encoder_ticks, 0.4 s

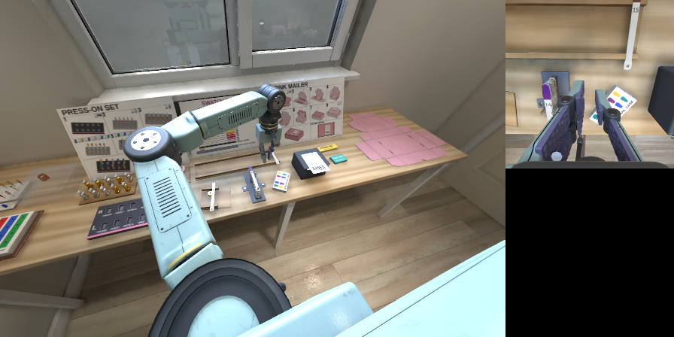R joints -18 97 86 95 82 93 108, 688 -262 103, -1 0 -100, -9 -100 0, 14. Torso joints 581. Base. Camera 230 -28 589, 63 -24 -74, -35 -94 0
1838,3153,3031,3130,2981,3109,3278,14,581,0,0,2048

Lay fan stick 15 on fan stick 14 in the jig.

1994,3131,3069,2887,3014,3091,3367,14,581,0,0,2048
